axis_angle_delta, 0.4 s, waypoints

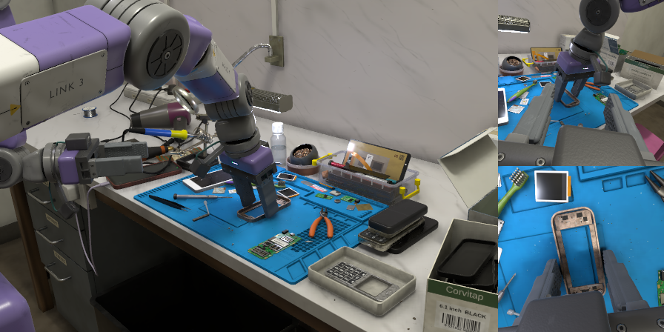R 633 28 21, 26 1 -97, 0 -100 -1, 51. L 462 144 136, 77 -64 0, -64 -77 0, 60. Camera 28 -642 463, 61 70 -37, 74 -67 -5

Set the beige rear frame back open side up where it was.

right position: 0.0 0.0 -0.1; rotation: 0.16 -0.75 -0.64 0.1; gripper: 6.4
left position: 0.0 0.0 0.0; rotation: 0.70 -0.31 0.64 0.1
